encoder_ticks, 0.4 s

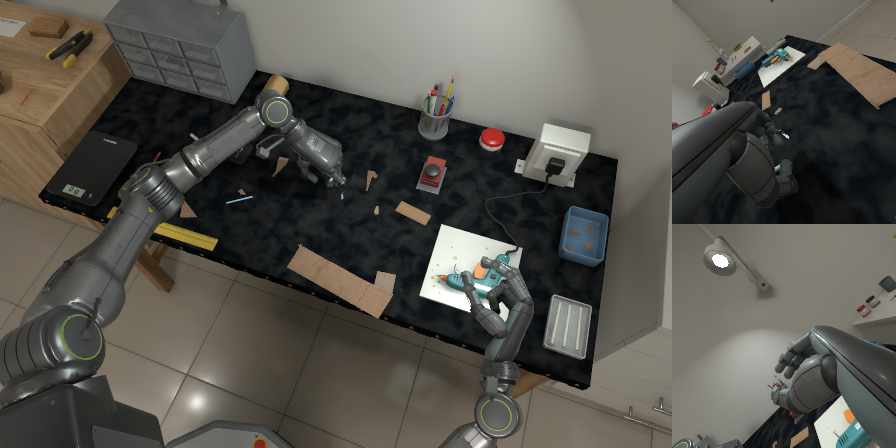R joints 42 -10 71 77 -41 9, 758 163 233, -7 100 2, 96 7 26, 24, tips 18 35 148, 28 76 149, 8 77 149, -12 48 79, -25 47 71. L joints 23 58 73 85 -80 -54, 616 596 37, 0 -1 -100, -69 73 0, 11, tips 21 -35 128, 21 -77 130, 7 -52 88, -12 -48 79, -26 -46 70. Torso joints 639. Camera 410 -61 1059, 16 46 -87, 91 -41 -5
2527,1933,2861,2925,1576,2155,24,18,35,148,28,76,149,8,77,149,-12,48,79,-25,47,71,2305,2708,2875,3017,1137,1432,11,21,-35,128,21,-77,130,7,-52,88,-12,-48,79,-26,-46,70,639

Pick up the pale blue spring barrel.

2526,1933,2863,2924,1575,2156,24,18,35,148,29,76,149,8,77,150,-12,48,79,-25,47,71,2384,2672,2735,2976,1110,1332,12,21,-35,127,20,-77,130,7,-51,89,-12,-48,79,-25,-46,70,639
